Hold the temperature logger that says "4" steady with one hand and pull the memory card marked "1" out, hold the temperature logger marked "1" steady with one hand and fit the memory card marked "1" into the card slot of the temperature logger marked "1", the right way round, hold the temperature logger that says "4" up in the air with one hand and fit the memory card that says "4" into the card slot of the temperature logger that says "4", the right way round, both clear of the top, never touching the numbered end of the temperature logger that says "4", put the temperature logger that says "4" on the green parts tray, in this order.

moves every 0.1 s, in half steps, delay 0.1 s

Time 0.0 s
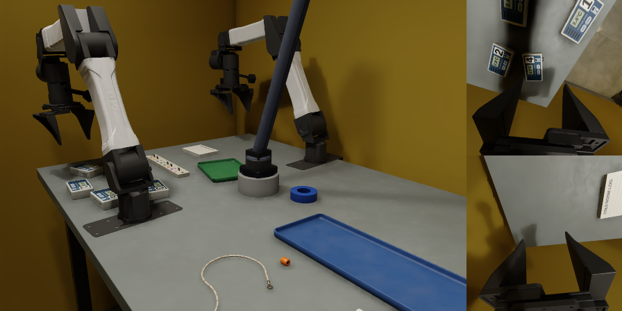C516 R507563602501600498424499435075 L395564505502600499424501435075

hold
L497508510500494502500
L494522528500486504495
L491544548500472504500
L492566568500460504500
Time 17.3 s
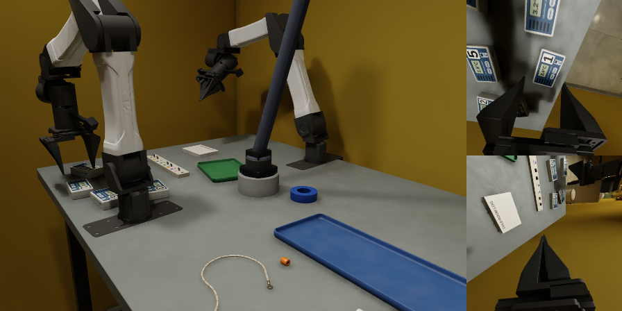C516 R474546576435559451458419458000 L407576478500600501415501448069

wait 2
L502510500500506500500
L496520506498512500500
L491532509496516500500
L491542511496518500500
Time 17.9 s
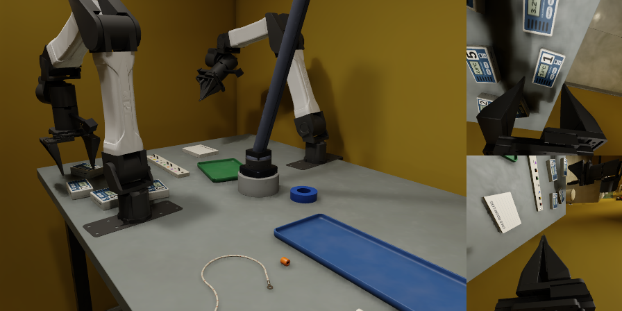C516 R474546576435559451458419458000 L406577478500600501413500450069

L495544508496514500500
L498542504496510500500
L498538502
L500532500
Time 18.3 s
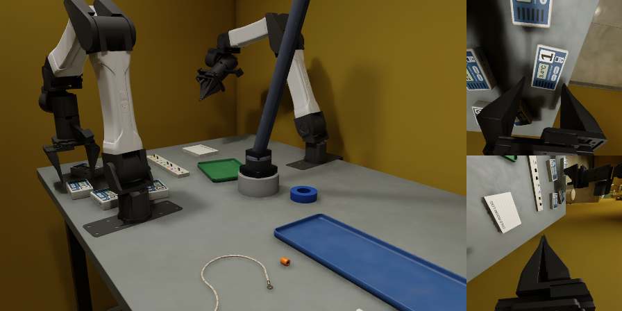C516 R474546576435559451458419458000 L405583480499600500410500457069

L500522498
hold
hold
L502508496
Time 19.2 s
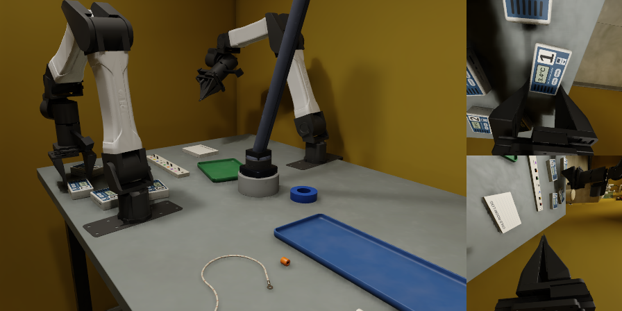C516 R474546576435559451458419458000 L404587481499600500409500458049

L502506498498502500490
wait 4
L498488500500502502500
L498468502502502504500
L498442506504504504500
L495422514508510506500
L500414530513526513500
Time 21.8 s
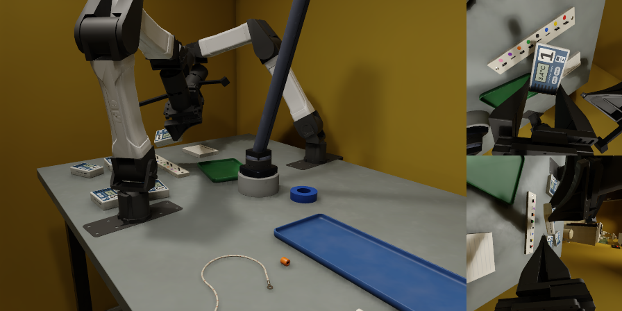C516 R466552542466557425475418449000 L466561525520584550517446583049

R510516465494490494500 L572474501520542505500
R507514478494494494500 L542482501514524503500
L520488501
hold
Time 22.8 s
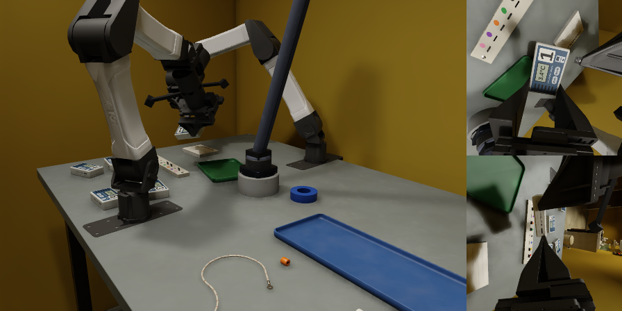C516 R467554537471557423475418449000 L477559525528580552537441571049

R502516502491510483500
R500514504491510485500
R500514502493510488500
R498512500493506490500
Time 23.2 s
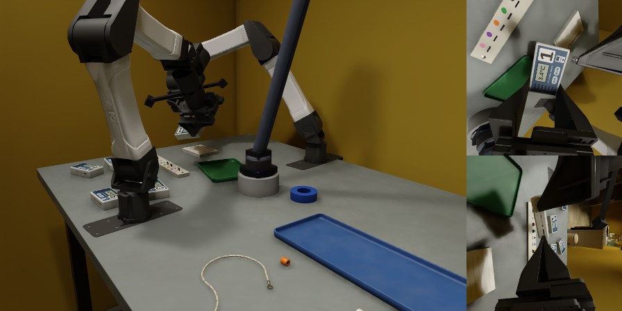C516 R467555537471557423466419453000 L477559525528580552537441571049

R500510500494504494500
hold
hold
hold
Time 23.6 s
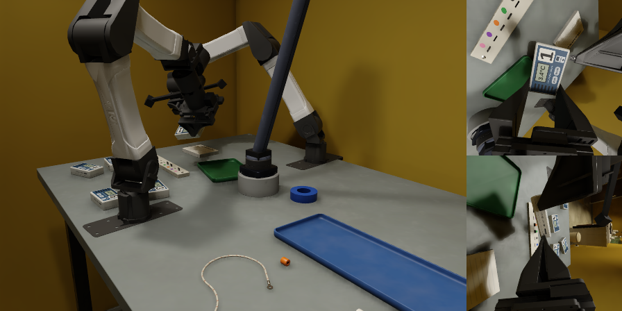C516 R467557537471556422462419455000 L477559525528580552537441571049

hold
R501500490498498500500 L502492504504500498500
R501498482500494504500 L500492504502496496500
R501498484502494504500
R501498486 L502490504502496496500
R501498490500496502500
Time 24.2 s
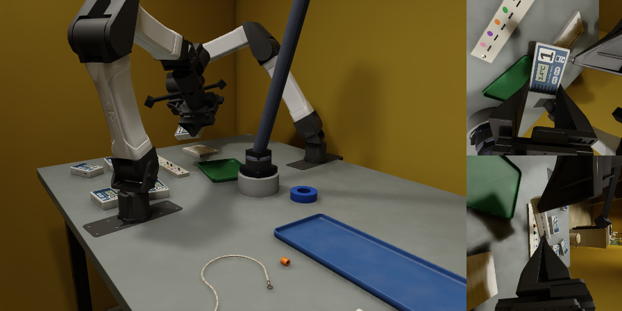C516 R467557535473556422464419454000 L477559525528580552536441572049

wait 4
R500496496 L501488508504500498500
R500496494 L501486510506500498500
L503486510
L503486512
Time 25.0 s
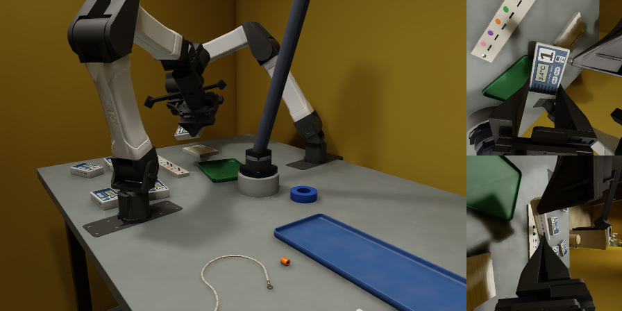C516 R467557534474556422464419454000 L477559525528580552535441573049

R502498496 L503484514508500499500
R500498494500498500500 L505482514
R501500492 L509472523512502497500
R499502492 L512464529518502495500
R497506490 L518452535522504493500
R497508488 L517444543527504492500
R497508488502496502500 L519442543529504492500
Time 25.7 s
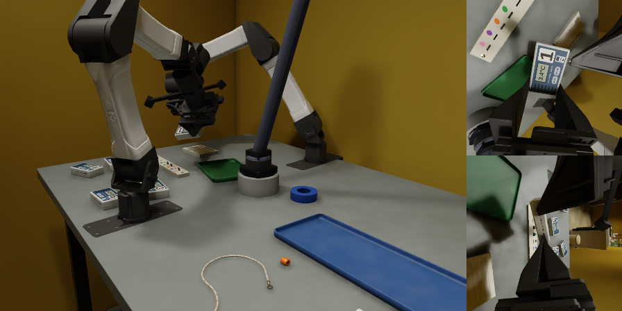C516 R467557534474556422464419454000 L477558526529580553535440572049

R499508488502496502500
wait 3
R503502488502498500500 L508458533520502495500
R505498488504500498500 L500468526516500499500
R505500486504500496500 L504464528
L508456535522502497500
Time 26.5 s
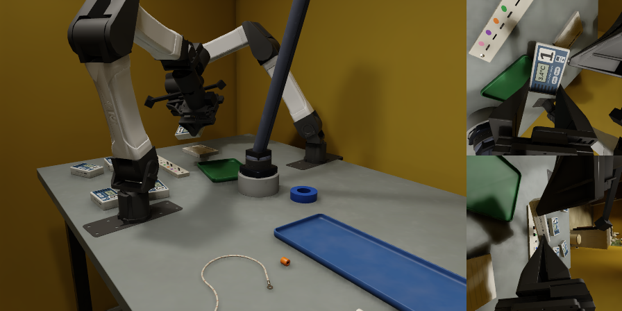C516 R467557534474556422463419454000 L477558526528580553535440572049

R503502488 L512448539524502498500
R503502490 L511444543528502496500
R500504494498496502500 L511442545
R500506500496494504500 L513442543528504496500
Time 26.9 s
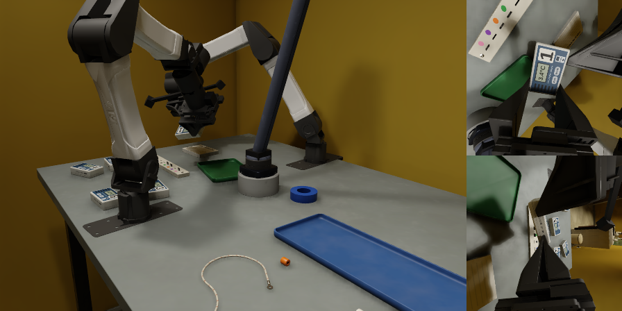C516 R467557533474557422461420454000 L477558526528580553535440572049

R498504502498502504500
R498502500500510500500 L513444541526504496500
R500508494508504499500
R501514492512494499500
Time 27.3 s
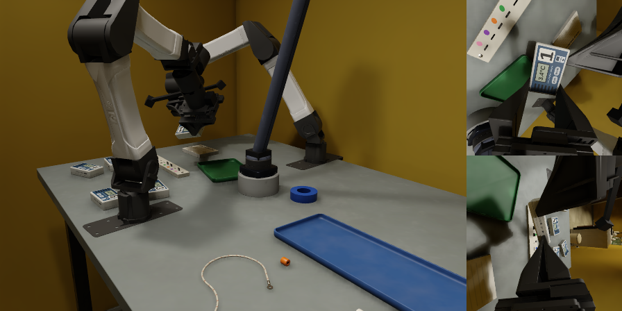C516 R467557533472557422461419455000 L477558526529579554535439571049

R500512496506492494500
R498508502499492492500
R498502500496492498500
R500500500499494508500
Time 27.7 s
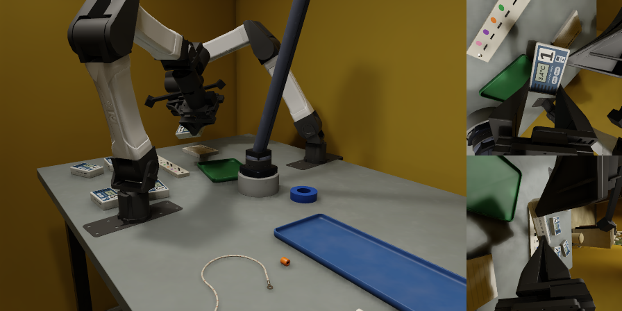C516 R467557533475559423460421453000 L477558526529579554535439571049

R500500500501504508500
R500504500502512502500 L512448537
R498506496502506500500 L510458529520504497500
R497508492500494502500 L507468520514502497500
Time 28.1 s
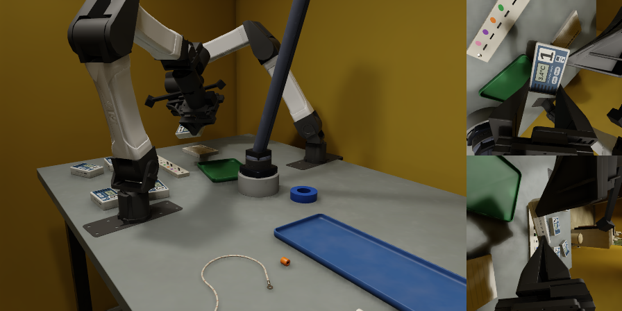C516 R467557534472558423461420454000 L478558526529579554535439571049

R496504496500492502500 L503480512508500499500
R496502498 L498488506504500500500
R496502498498498500500 L498490506502500500500
L500490504
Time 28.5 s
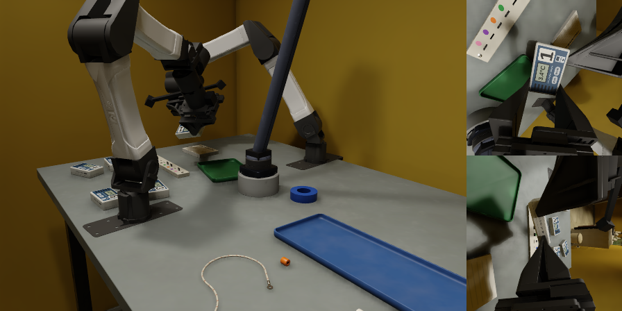C516 R467557533474558423462420453000 L477558526529579554535439571049

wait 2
R498500500500500500514 L500490506504500500500
R500496502
hold
L500490506
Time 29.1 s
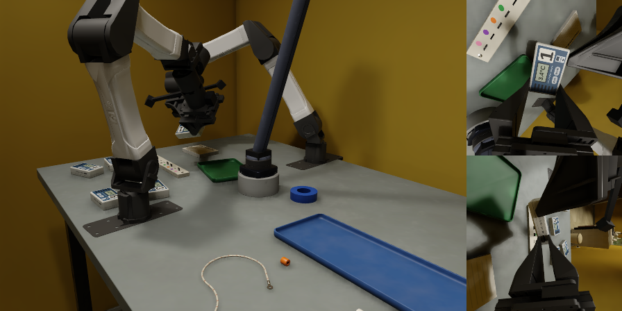C516 R467557534473558423462420454014 L477558526529579554535439571049

R508496499500496500500 L508490503502498498500
R514494497498494498500 L514490497502496496500
R514494495 L514490497502496496500
R506496498 L510490501
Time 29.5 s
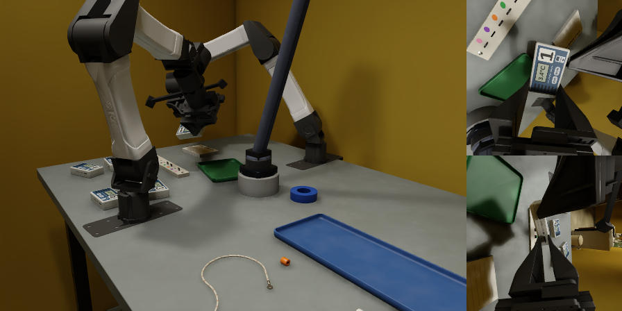C516 R469557533476557422462420453014 L479558525529579553533439572049

hold
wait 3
R500496502500500500486
hold
hold
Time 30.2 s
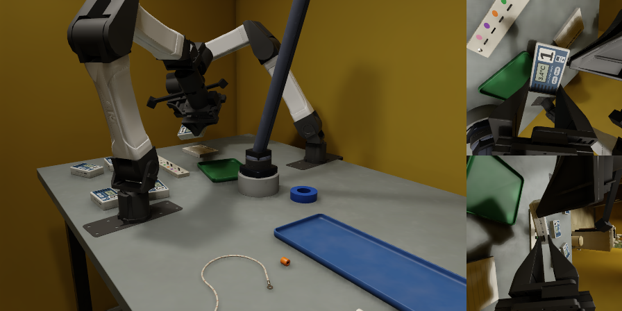C516 R469557533476557422461420454004 L479558525529579553533439572049

R498496500500500502500
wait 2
R500502494500498498500 L503470520514500499500
R501506486502498496500 L506450536522500497500
R499510484502498496500 L513432549532502494500
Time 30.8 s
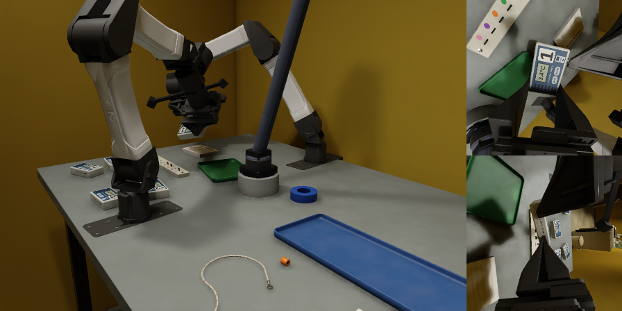C516 R469557533477558422461421453000 L479558525529579553533439572049

R499512482502496496500 L522412562541506493500
R501516482502494496500 L530394570549508489500
R499518482504494498500 L533380578555510487500
R497520484 L537376579555510485500
R495520486504494500500 L541382575553512485500
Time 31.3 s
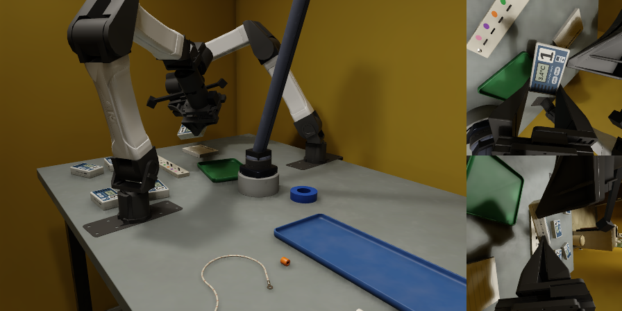C516 R469557532477558422460421453000 L479558525529579554533439572049

R497516490 L532404562543510489500
R497510492504496500500 L523430548533506492500
R498506494504498500500 L514454531520504495500
R498504496 L507476516510502497500
R498500498502498500500 L500492502502500500500
R498498500502500500500 L497504492496498502500
R498496500 L493506492
L493506492496498502500
R498498500 L496504494
L498502496498500502500
hold
hold
hold
R498498500502500502514
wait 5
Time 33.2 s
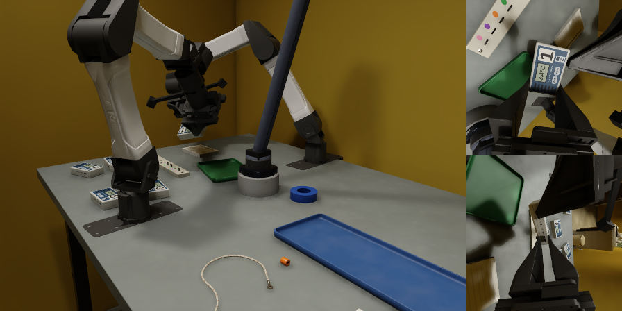C516 R469557532477558422460421453014 L479558525529580553533440573049

hold
L498498500
R500498504
R501496512502500500500
R504492524502500500500
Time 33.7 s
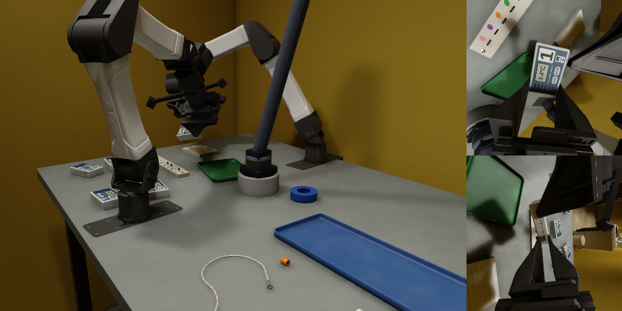C516 R469557533476558422460421453014 L479559524529580552533441573049

R507482543502504500500
R508482569502512502500 L492496507500494498500
R506484593502520502500 L473494516500484498500
R507490611504528502500 L445500519494468496500
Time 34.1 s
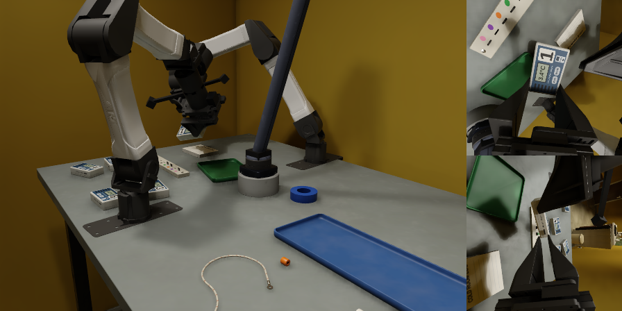C516 R470553539474558423459421454014 L478559524528580552532441574049

R508490621504532504500 L415508517486450493500
R514492625504534504500 L387514509479432491500
R520490622504534504500 L368516496477420486500
R521492604504530504500 L357512481477410485500
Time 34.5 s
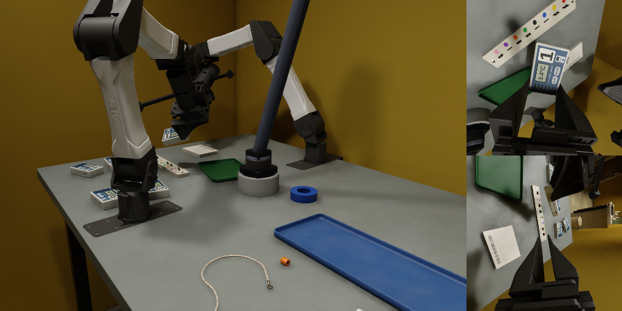C516 R472551560458559431453421461014 L465562526517585550508448585049

R519494575502522502500 L352508465479406485500
R513496549502514502500 L359504453481402485500
L366500439483400483500
L376498428483398483500
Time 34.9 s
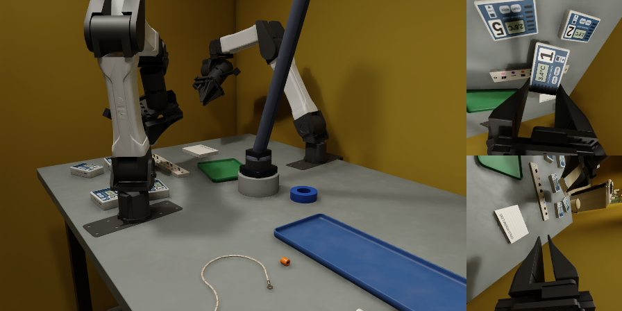C516 R476550575446560440449421467014 L439565519500591541454463581049

L387496417483398483500
R498500504500500500500 L401498412483398483500
L414502408481400483500
L426512409477402483500
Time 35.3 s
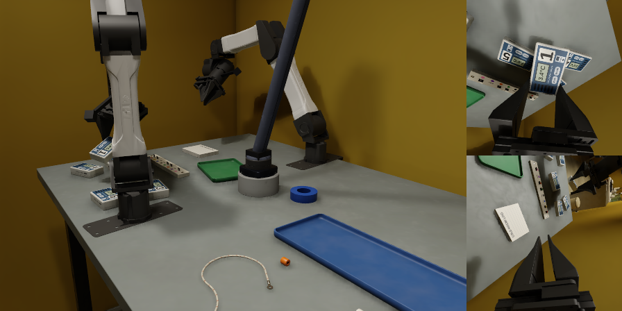C516 R476550576446560441449421467014 L418566504489596527410479538049

L435524412471408480500
L451536421467418480500
L462546431467428478500
L477554444471444480500
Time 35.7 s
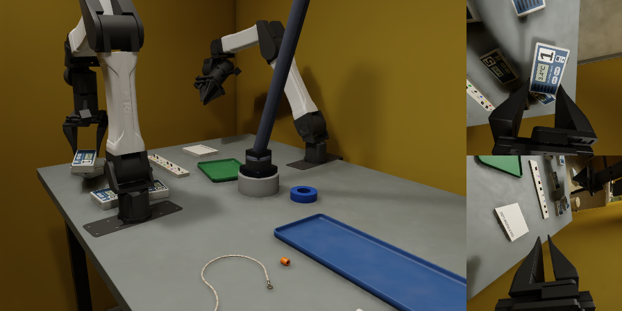C516 R476549576446560441449421467014 L407571488493600504402494484049

L489560457477462486500
L496558472485478491500
L499552482
L503542486
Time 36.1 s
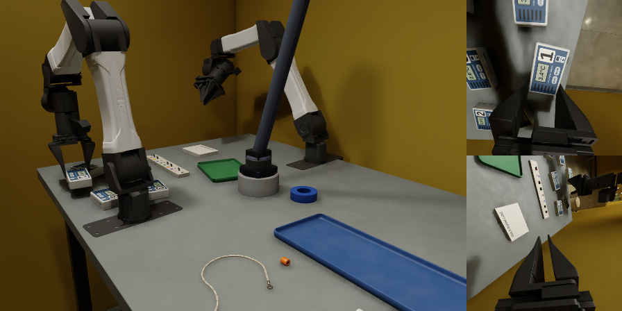C516 R476549576446560441449421467014 L404581481504599490409499458049

L503532490
L505526490
L503518492
L503516490496498500500
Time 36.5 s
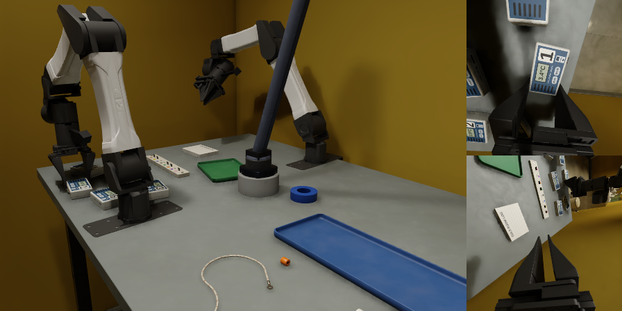C516 R476549576446560441449421467014 L404586480505599489409500458049

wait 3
L502516494
hold
hold
L498506496498498500516
